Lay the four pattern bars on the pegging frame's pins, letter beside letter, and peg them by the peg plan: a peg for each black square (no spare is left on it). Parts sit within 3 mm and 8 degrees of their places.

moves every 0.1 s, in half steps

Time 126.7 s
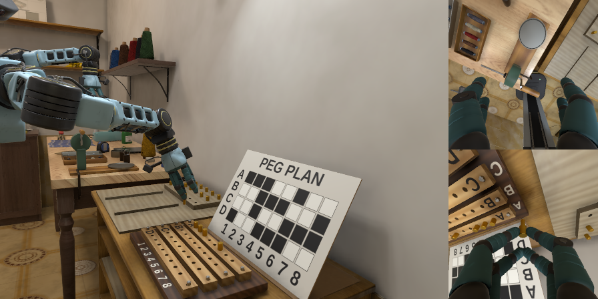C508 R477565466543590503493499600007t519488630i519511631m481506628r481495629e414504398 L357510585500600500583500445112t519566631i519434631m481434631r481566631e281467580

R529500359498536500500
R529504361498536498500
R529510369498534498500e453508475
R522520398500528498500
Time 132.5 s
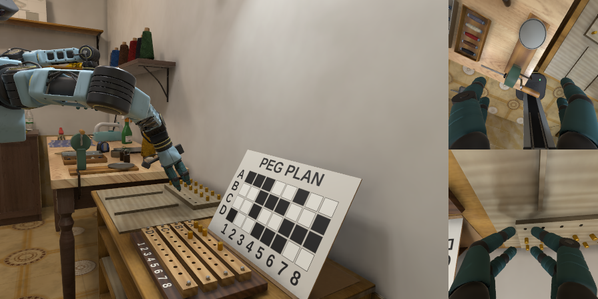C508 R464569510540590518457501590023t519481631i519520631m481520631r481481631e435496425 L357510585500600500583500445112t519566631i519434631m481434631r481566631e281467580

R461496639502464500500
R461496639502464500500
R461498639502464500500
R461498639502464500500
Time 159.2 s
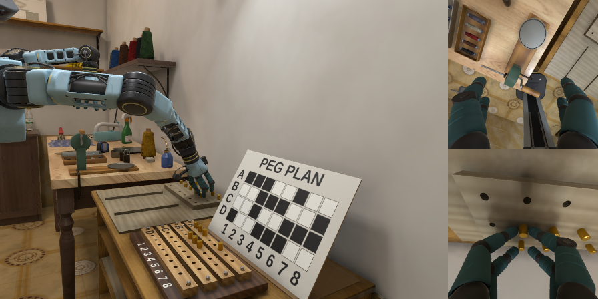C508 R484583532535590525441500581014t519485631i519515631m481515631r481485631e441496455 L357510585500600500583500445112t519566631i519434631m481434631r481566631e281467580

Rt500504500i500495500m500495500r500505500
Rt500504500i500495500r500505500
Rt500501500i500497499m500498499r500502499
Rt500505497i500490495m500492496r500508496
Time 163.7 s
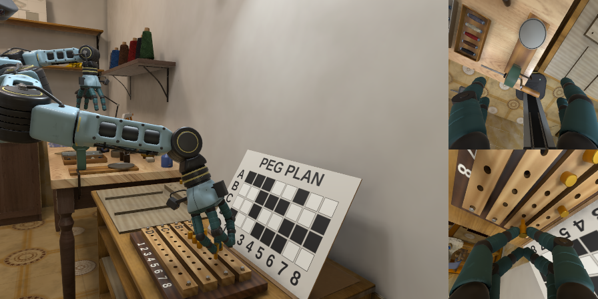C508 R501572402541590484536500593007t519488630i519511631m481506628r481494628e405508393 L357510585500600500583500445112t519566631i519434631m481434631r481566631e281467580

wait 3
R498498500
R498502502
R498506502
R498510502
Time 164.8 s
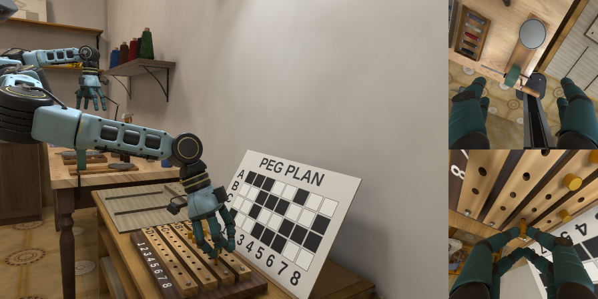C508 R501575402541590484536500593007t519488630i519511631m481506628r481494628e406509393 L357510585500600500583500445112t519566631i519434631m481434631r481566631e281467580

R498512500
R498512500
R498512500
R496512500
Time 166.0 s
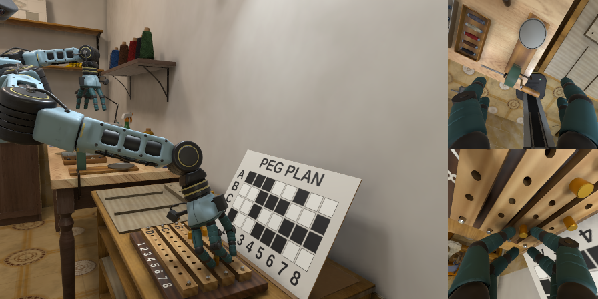C508 R501579402541590484536500593022t519480630i519519631m481516630r481484630e406509394 L357510585500600500583500445112t519566631i519434631m481434631r481566631e281467580

Rm500504501r500496501
hold
hold
R498478500e494504498
R496460504500498500500t500500501
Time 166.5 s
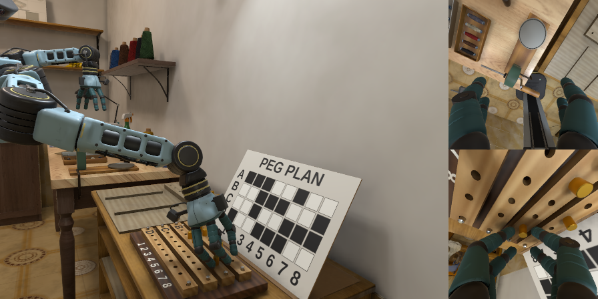C508 R501579402541590484536500593023t519480630i519520631m481519631r481481631e406509394 L357510585500600500583500445112t519566631i519434631m481434631r481566631e281467580

R493442530500490500500
R487440562500482500500
R482452596500476500500
R478472616500474500500e508496504
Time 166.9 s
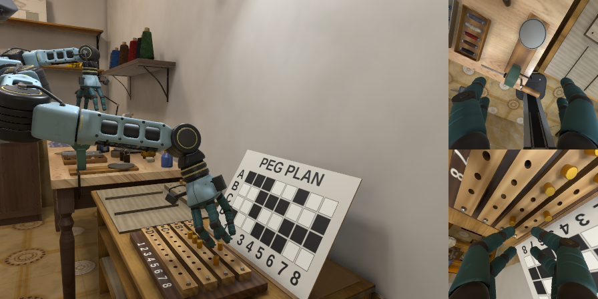C508 R499570411542590487529500596023t519480631i519520631m481519631r481481631e405508393 L356510585500600500583500445112t519566631i519434631m481434631r481566631e281467580

R477488629500472500500e518498510
R477494635502470500500e524498514
R475498635502470500500e530494517
R475498635502470500500e538492523
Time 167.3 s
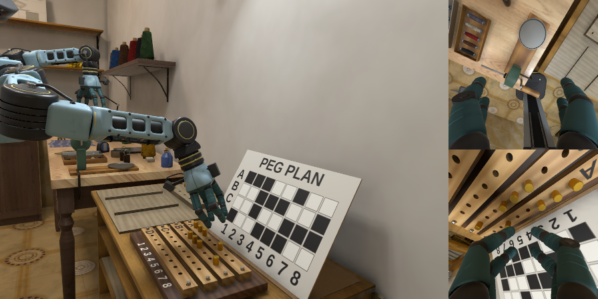C508 R496568432544590494513501599023t519480631i519520631m481519631r481481631e408507395 L357510585500600500583500445112t519566631i519434631m481434631r481566631e281467580

R475498635502470500500e545490529
R475498635502470500500e549486533
R475498635502470500500e553484539
R475498635500470500500e557482547
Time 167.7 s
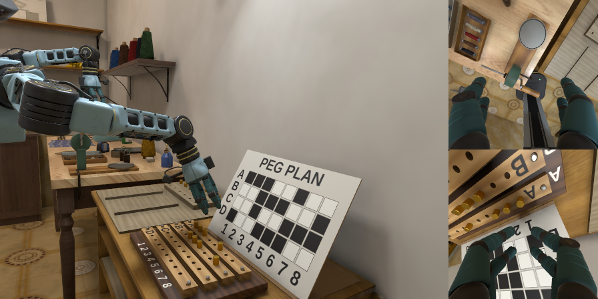C508 R492568455544590501496500600023t519480631i519520631m481519631r481481631e416505400 L357510585500600500583500445112t519566631i519434631m481434631r481566631e281467580

R475498633500470502500e559480553
R477496633500470500500
R477498633502470500500
R477498633502470500500
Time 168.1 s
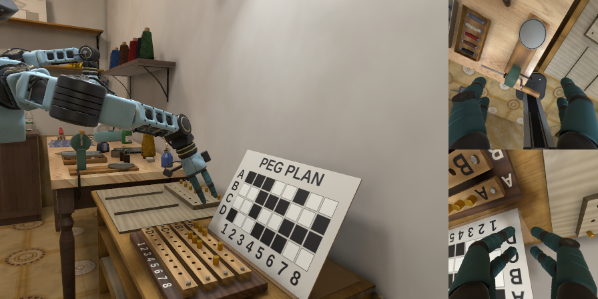C508 R489569477543590508479501598023t519480631i519520631m481519631r481481631e426501409 L357510585500600500583500445112t519566631i519434631m481434631r481566631e281467580

R475498633502470500500
R475496635502470500500
R475498635502470500500
R475498635502472502500
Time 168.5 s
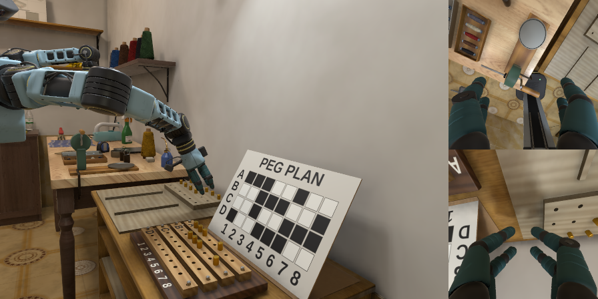C508 R485569500541590516463501593023t519480631i519520631m481519631r481481631e435496423 L357510585500600500583500445112t519566631i519434631m481434631r481566631e281467580

R475496633502472500500
R475496633500470500500
R477498635502470500500
R477500633502470500500
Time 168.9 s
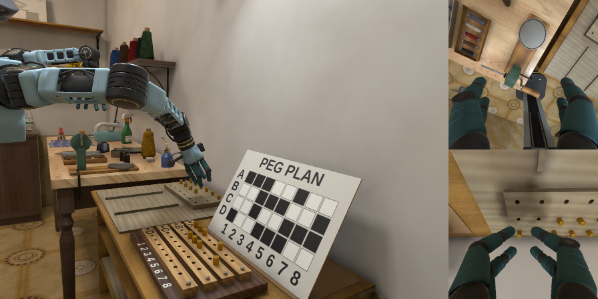C508 R481569522537590522448501586023t519480631i519520631m481519631r481481631e440492441 L357510585500600500583500445112t519566631i519434631m481434631r481566631e281467580

R479508622502472500500
R480516606502476500500
R486524574502482500500
R491528544502488498500
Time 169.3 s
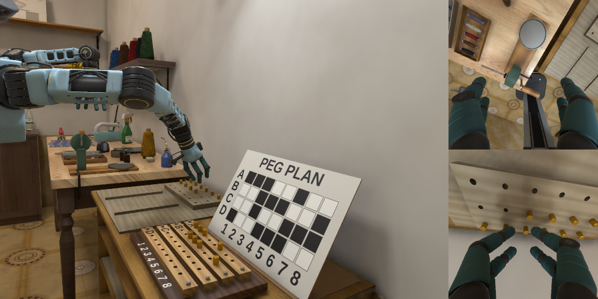C508 R478571541533590527437500577023t519480631i519520631m481519631r481481631e441493457 L357510585500600500583500445112t519566631i519434631m481434631r481566631e281467580

R494526518502492498500
R498520506
R498512500
R498506500
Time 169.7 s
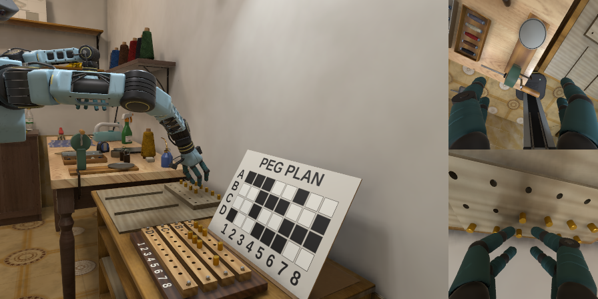C508 R478575544533590529434500575023t519480631i519520631m481519631r481481631e441495460 L357510585500600500583500445112t519566631i519434631m481434631r481566631e281467580

R498502498
hold
hold
hold
hold
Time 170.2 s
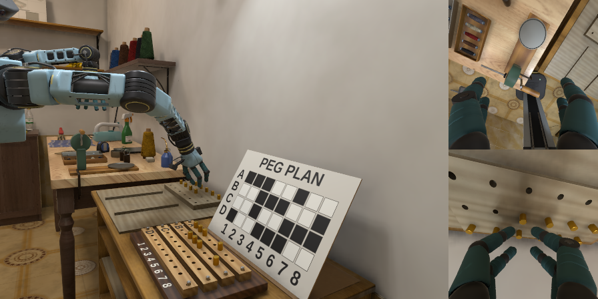C508 R478576544533590529434500575023t519480631i519520631m481519631r481481631e441495460 L357510585500600500583500445112t519566631i519434631m481434631r481566631e281467580

R498508498
R496520496
R496528496
R496530496
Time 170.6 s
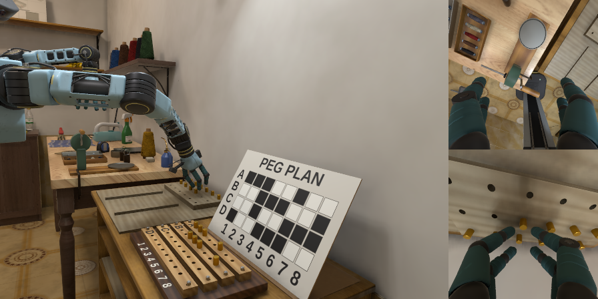C508 R478579543533590529434500575023t519480631i519520631m481519631r481481631e441496460 L357510585500600500583500445112t519566631i519434631m481434631r481566631e281467580

R498524498
R498516498
R498508500
hold
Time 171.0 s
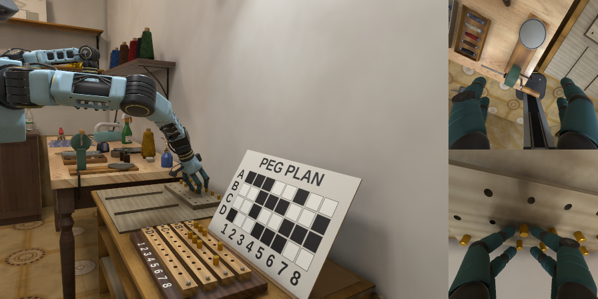C508 R478582543533590529434500575023t519480631i519520631m481519631r481481631e440497461 L357510585500600500583500445112t519566631i519434631m481434631r481566631e281467580

hold
Rt500506500i500495500m500495500r500505500
hold
Rt500506500m500495500r500505500
Rt500506500i500495500m500495500r500505500
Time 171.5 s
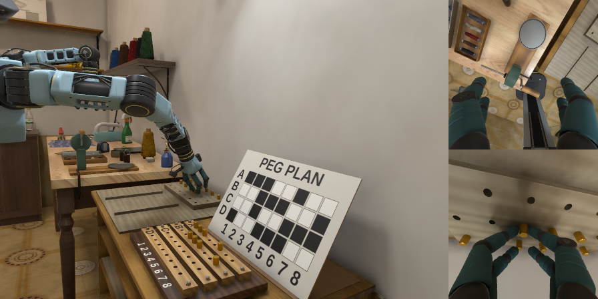C508 R478582543533590529434500575014t519486631i519516631m481515631r481485631e440498462 L357510585500600500583500445112t519566631i519434631m481434631r481566631e281467580

Ri500495500m500495500r500505500
Rt500502499i500495500
Rt500505498i500494498m500495498r500506498
Rt500509496i500487494m500489495r500511495
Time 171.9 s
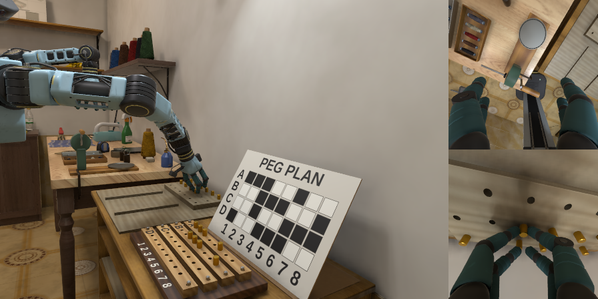C508 R478582543533590529434500575009t519488631i519514632m481510631r481490631e440498462 L356510585500600500583500445112t519566631i519434631m481434631r481566631e281467580

Rt500511495i500485493m500488494r500512494
Ri500486494m500491496
Ri500486494
Rt499511496i500484493m500491496r500509496
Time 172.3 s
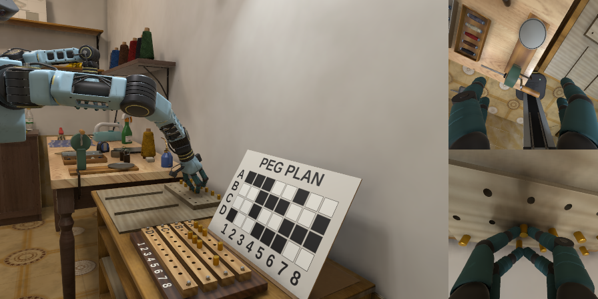C508 R478582543533590529434500575007t519489631i519513631m481506629r481494629e440498462 L357510585500600500583500445112t519566631i519434631m481434631r481566631e281467580

hold
Ri500483492m500490495r500510495
Ri500484493m500491496r500509496
R498492498t500510496i500485493m500492496r500508496
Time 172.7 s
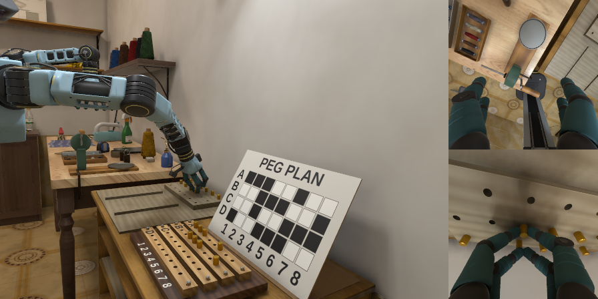C508 R478582543533590529434500575007t518489631i519513631m481506629r481494629e440498462 L357510585500600500583500445112t519566631i519434631m481434631r481566631e281467580

R496482498i500486494m500493497r500507497e500486500
R496464498t500509496
R496448500500502500500m500494497
R498434486500506500500i500487494r500506497
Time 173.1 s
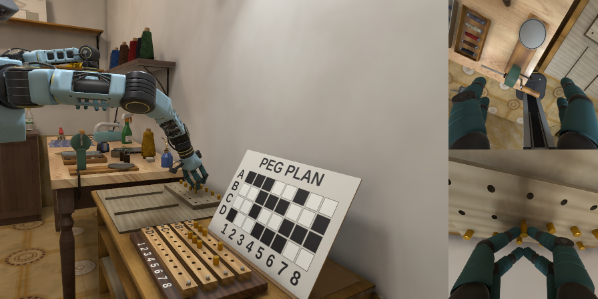C508 R478578543533590529434500575007t518489631i519513631m481506629r481494629e441495460 L357510585500600500583500445112t519566631i519434631m481434631r481566631e281467580

R497422460500516500500t500508497
R496426426500524500500
R496444394500530500500t500509497i499486494m500493497r500507497
R495468372498532500500
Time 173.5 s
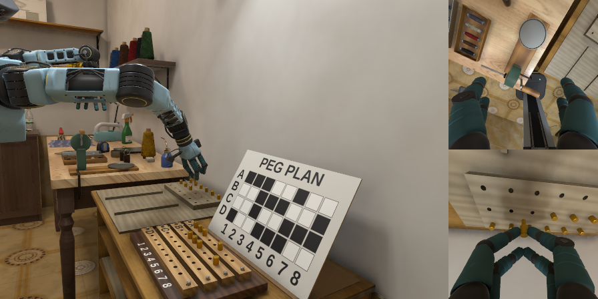C508 R478566533536590526443500582007t518489631i519513631m481506629r481494629e441491449 L356510585500600500583500445112t519566631i519434631m481434631r481566631e281467580

R495486362498532502500
R495496358498532502500
R493500358498532500500t501508497i499487495m500494498r500506498
R493500356498532500500i499488495m500495498r500505498
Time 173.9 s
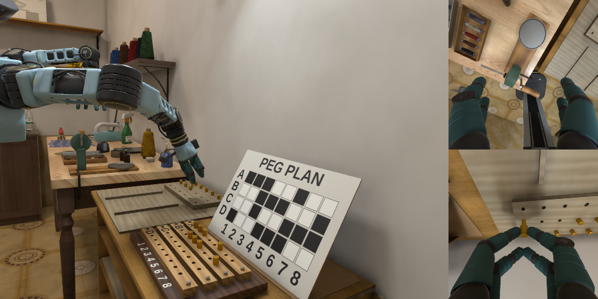C508 R477565510540590519458500591007t518489631i519513631m481506629r481494629e437494429 L357510585500600500583500445112t519566631i519434631m481434631r481566631e281467580

R493498356498534500500t500507497i499489496
R495498356500534500500i499489496m500496498r500504498e436536397
R495500356498534500500t500506497i499490496m500497498r500503498e428540401
R495500356498534500500i499490496e420542408
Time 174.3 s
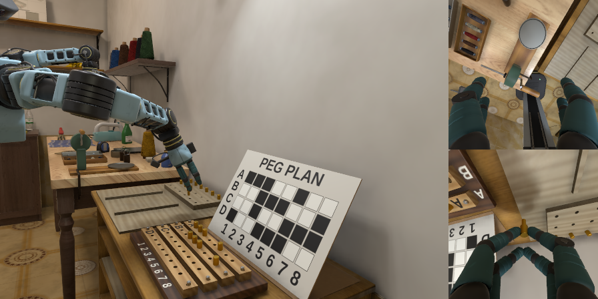C508 R477565487543590511476499597008t519489631i519514631m481507629r481494629e427500410 L357510585500600500583500445112t519566631i519434631m481434631r481566631e281467580

R493500356498534500500t500506498i499490496m500497499
R495500356498534500500t500508497i499487494m500494497r500506497
R495500356498534500500t500510496i499484493m500491496r500509496
R495500356498532500500i499484493e409520442
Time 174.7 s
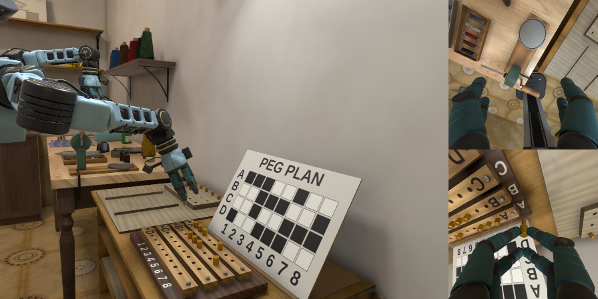C508 R476565463544590503495499600007t519489631i519513631m481506629r481494629e412505397 L357510585500600500583500445112t519566631i519434631m481434631r481566631e281467580

R495500354498532500500i499485493
R493502358498532500500i499485494m500492497r500508497
R495508362498532500500i499485494
R494516382498528500500i499485494e438508477
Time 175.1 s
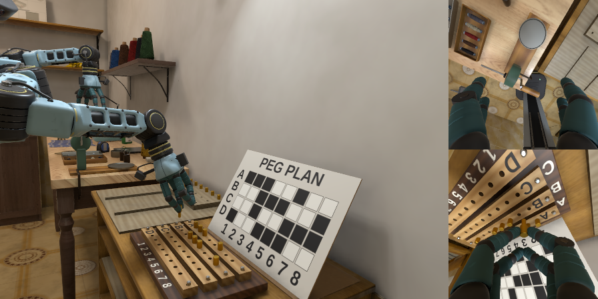C508 R476566440543590495513500599007t519489631i519513631m481506629r481494629e398507389 L356510585500600500583500445112t519566631i519434631m481434631r481566631e281467580

R496526414500522500500t500509496i499486494m500493496r500507496
R497530450500514500500t500508497i499486495m500494497r500506497
R498528476i499487495
R498520490498504500500i499487494
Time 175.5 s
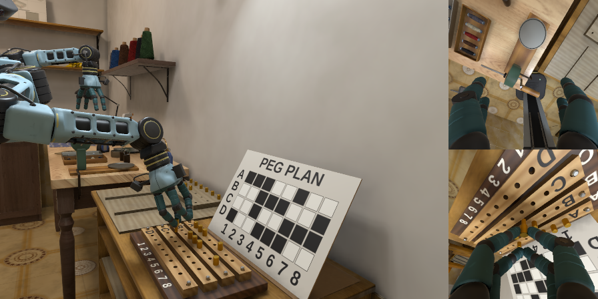C508 R476570428543590491522499597007t519489631i519513631m481506629r481494629e392508387 L357510585500600500583500445112t519566631i519434631m481434631r481566631e281467580

R498512498i499487494
R496506500i499487494
Ri499487495
Ri499487495
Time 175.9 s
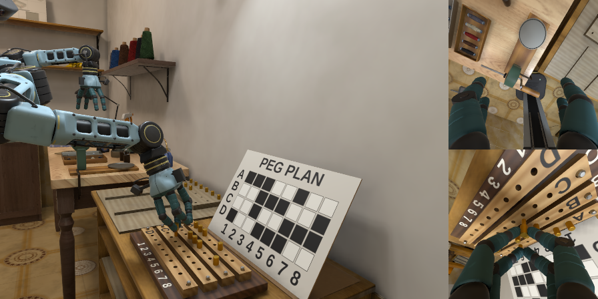C508 R476572428542590490523500597007t519489631i519513631m481506629r481494629e393508388 L357510585500600500583500445112t519566631i519434631m481434631r481566631e281467580

Ri499487495
Ri499487495
Ri499487495
Ri498487495
Ri498487495
Ri498487494r500505497
Ri498487494
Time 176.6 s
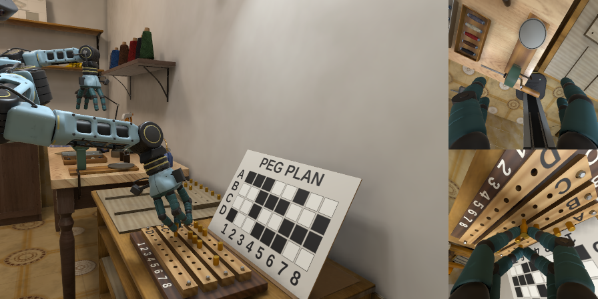C508 R476572428542590490523500597007t519489631i519513631m481506629r481494629e393508388 L357510585500600500583500445112t519566631i519434631m481434631r481566631e281467580

Ri498487494
R498502498i498487495r500506497
R498506498t500509497i498486494m500493497r500507497
R498510498i498485494r500508497
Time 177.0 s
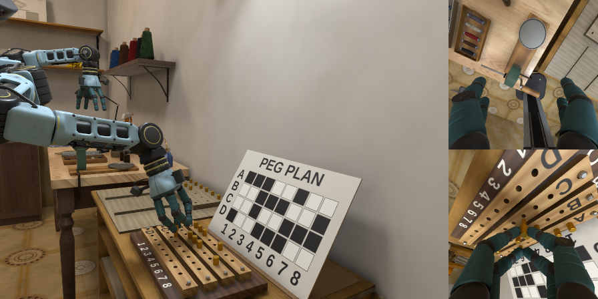C508 R476573428542590490523500597007t519489631i519513631m481506629r481494629e393508388 L357510585500600500583500445112t519566631i519434631m481434631r481566631e281467580

R498512498i498485494
R498512498i498486494r500507497
R498512500i498487494m500494497r500506497
R498512500t500507497i498488495m500495498r500505498
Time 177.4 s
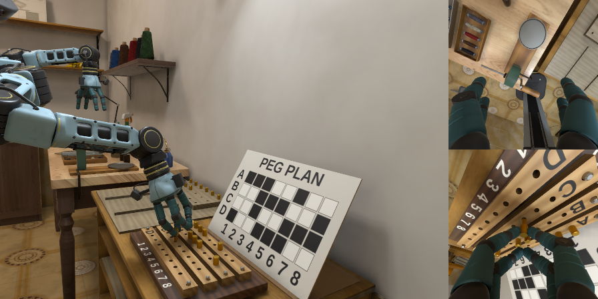C508 R476575428542590490523500597007t519489631i519513631m481506629r481494629e393509388 L357510585500600500583500445112t519566631i519434631m481434631r481566631e281467580

R498512500i498489496m500496498r500504498
R498512500i498489496
R498512500i498490496m500497498r500503498
R498512500t500506498i498489496
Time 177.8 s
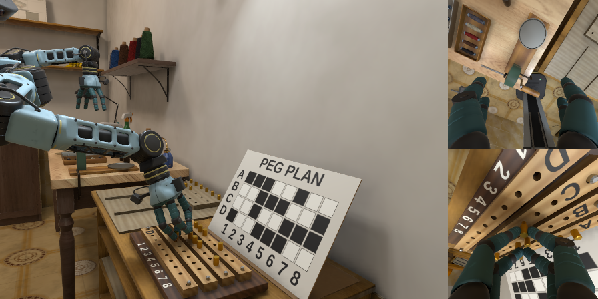C508 R476578428542590490523500597008t519489631i519513631m481507629r481494629e394509388 L357510585500600500583500445112t519566631i519434631m481434631r481566631e281467580

R498512500t500505498i499492497m500497499r500503499
Rt500502499i500497499m500499500r500501500
R498504500t500499500i500501500m500501500r500499500
Rt500497500i500503500m500503500r500497500
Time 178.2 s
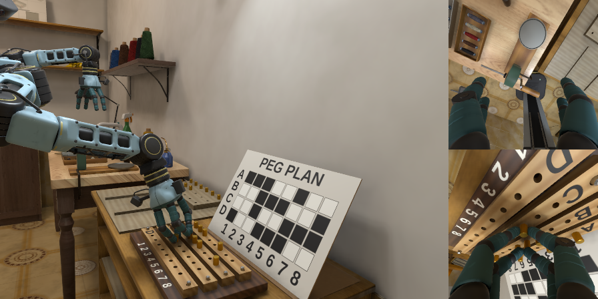C508 R476579428542590490523500597010t519488632i519514631m481508629r481493629e394509388 L357510585500600500583500445112t519566631i519434631m481434631r481566631e281467580

Rt500495500i500505500m500505500r500495500
Rt500491499i500509500m500509501r500491501
Rt500494500i500505500m500509502r500491502
Ri500501500m500507502r500492502
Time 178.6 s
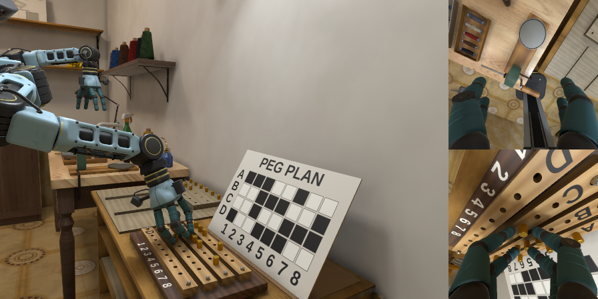C508 R476579428542590490523500597025t519480631i519521631m481516630r481484630e394509388 L357510585500600500583500445112t519566631i519434631m481434631r481566631e281467580

Rm500505501r500495501
hold
hold
R498480498
R498460504500498500500
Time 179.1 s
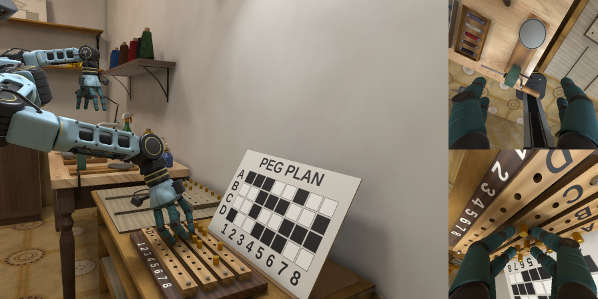C508 R476579428542590490523500597023t519480631i519520631m481519631r481481631e394509388 L357510585500600500583500445112t519566631i519434631m481434631r481566631e281467580

R497444532500490500500e504494500
R495440568500480500500e520496506
R494454602500472498500
R495472622500470500500
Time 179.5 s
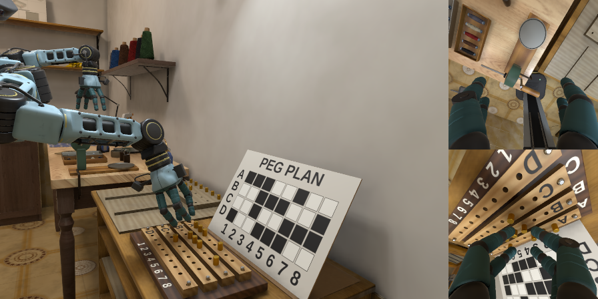C508 R475570437543590493514500599023t519480631i519519631m481519631r481481631e396508389 L356510585500600500583500445112t519566631i519434631m481434631r481566631e281467580

R493488634502468500500
R493494636502468500500
R493496638502468500500e585490550
R493498638500468500500e589488560
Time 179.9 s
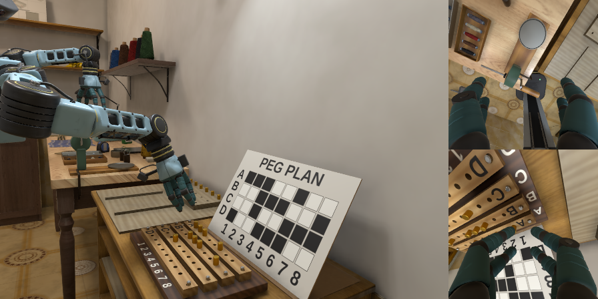C508 R475569456544590500499500600023t519480631i519519631m481520631r481481631e410506395 L357510585500600500583500445112t519566631i519434631m481434631r481566631e281467580

R493498638500468500500
R493498638500468500500
R493496636502468500500
R493496636502468500500
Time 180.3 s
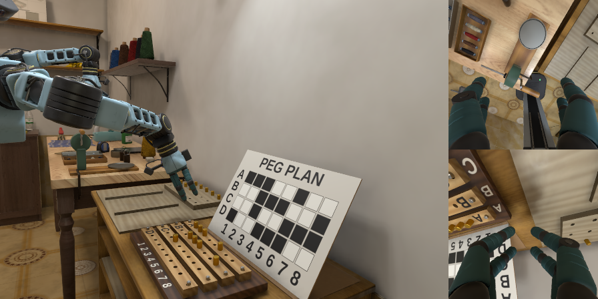C508 R474569483543590509479501598023t519480631i519519631m481520631r481481631e425502408 L357510585500600500583500445112t519566631i519434631m481434631r481566631e281467580

R493498636502468500500
R493498638502468500500
R493498640502468500500
R493496640502466500500
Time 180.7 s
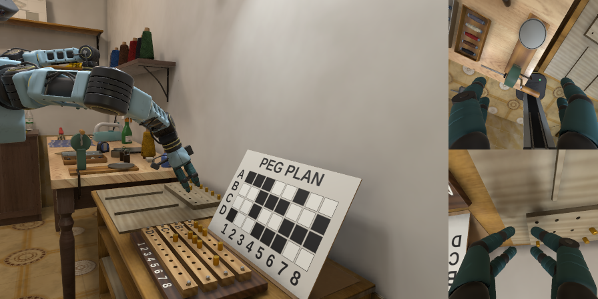C508 R473569506540590516461501592023t519480631i519519631m481520631r481481631e436495425 L357510585500600500583500445112t519566631i519434631m481434631r481566631e281467580

R493498638502466500500e534484615
R493496638502466500500
R493498638502468500500
R493498638502468500500
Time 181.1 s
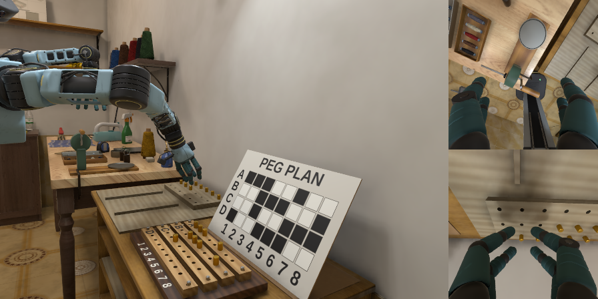C508 R472569529536590523445501583023t519480631i519519631m481520631r481481631e441493445 L357510585500600500583500445112t519566631i519434631m481434631r481566631e281468579

R493504634502470500500
R495510624502470500500
R494520598504476498500
R497528566504482498500
